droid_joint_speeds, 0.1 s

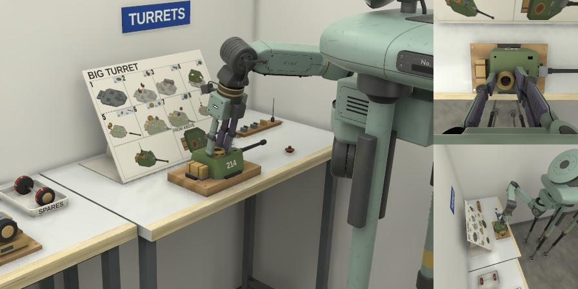R joints 58 103 -66 132 -78 93 70, 600 70 95, 25 2 -97, 11 -99 0, 36. Torso joints 592. Base. Camera -461 989 612, 71 -61 -34, -65 -76 2

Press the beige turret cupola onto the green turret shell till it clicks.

[0.01, 0.10, 0.23, -0.08, 0.20, 0.10, -0.03, 1.00, 0.000, 0.000, 0.000, 0.00]
